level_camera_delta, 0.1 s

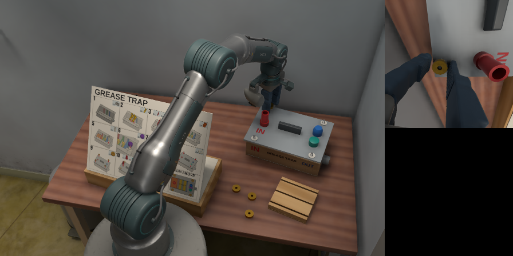R 214 1060 1113, 0 100 0, -69 0 -72, 35. Base. Camera 1197, -4 72 69, 100 6 0

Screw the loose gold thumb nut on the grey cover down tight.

R507501497499444499500 B500500500
